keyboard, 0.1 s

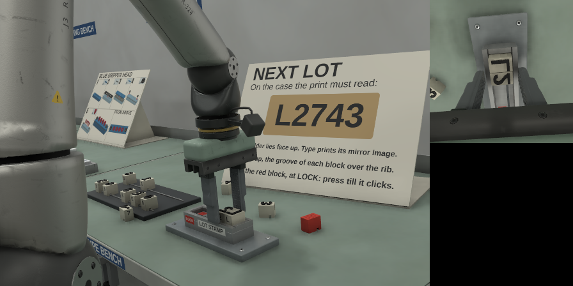R -6 246 704, 0 100 0, -77 0 -64, 44. Camera 1150, -2 19 98, 100 10 0

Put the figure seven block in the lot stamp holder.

> a1 r3
